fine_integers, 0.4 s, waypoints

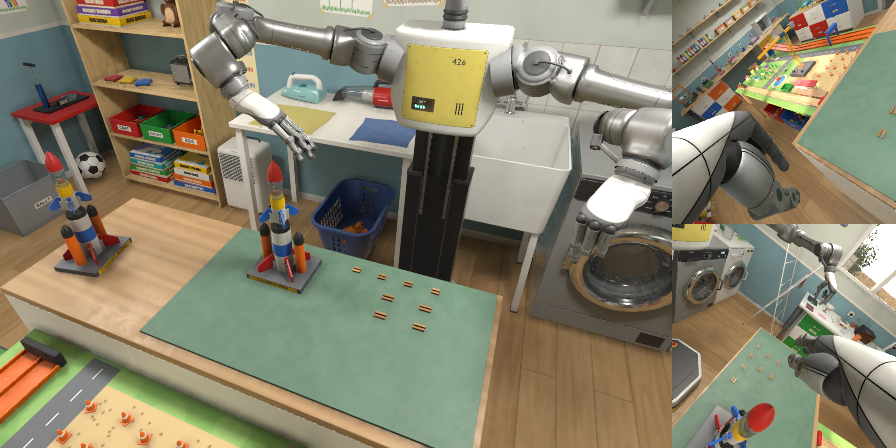R 565 -297 385, -2 0 -100, 0 100 0, 37, tips 30 101 105, 29 152 108, 5 158 118, -20 146 115. L 610 371 325, -1 0 -100, -91 42 1, 13, tips 15 -30 134, 16 -71 135, 7 -47 80, -11 -44 71. Base. Camera 1328 197 830, -74 -32 -59, -39 92 -1
56486,-29707,38512,-10,-31236,-3,3740,2952,10112,10479,2865,15192,10844,511,15752,11797,-2033,14613,11469,60979,37125,32510,16812,-26463,-38,1250,1521,-3030,13429,1635,-7083,13547,693,-4719,8004,-1058,-4395,7101,0,0,0

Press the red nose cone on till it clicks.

56461,-29058,37834,-278,-31348,-440,3917,3075,10419,10085,2865,15475,10469,463,16496,11088,-1905,15686,10538,60984,37116,32511,16809,-26461,-24,1229,1506,-3043,13418,1644,-7109,13508,685,-4689,7988,-1060,-4405,7046,13,2,1
